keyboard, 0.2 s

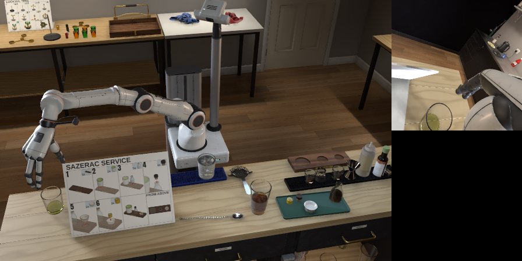R -604 1119 1279, 1 100 1, -39 2 -92, 136, tips 21 -16 175, 34 147 177, 9 149 178, -14 58 93, -30 55 85. Base. Camera 1305, 0 58 82, 100 0 0

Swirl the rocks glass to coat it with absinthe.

> a3 f25 s9 q1 x1
